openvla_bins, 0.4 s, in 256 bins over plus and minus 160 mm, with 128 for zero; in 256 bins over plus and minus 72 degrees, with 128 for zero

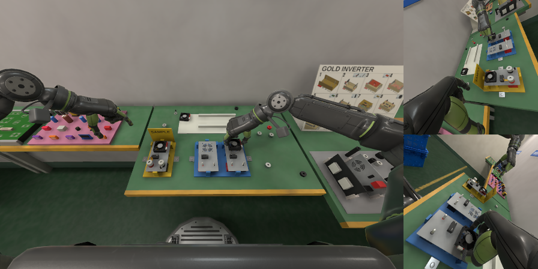R 131 35 545, 0 63 77, -100 1 0, 30, tips 15 15 124, 15 75 125, 6 45 63, -10 43 56, -22 42 51. L -304 -20 475, 0 64 77, -81 45 -37, 59, tips 15 4 124, 15 -97 125, 7 -44 74, -10 -40 66, -21 -39 59. Base. Head 0 50. Camera 498, 0 -64 -77

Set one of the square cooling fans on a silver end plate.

129 129 128 128 128 128 39 128 128 128 128 128 128 128 128 128 128 128 128 128 128 128 128 128 128 128 128 128 158 128 128 128 128 128 128 128 128 128 128 128 128 128 128 128 128 128 128 128 128
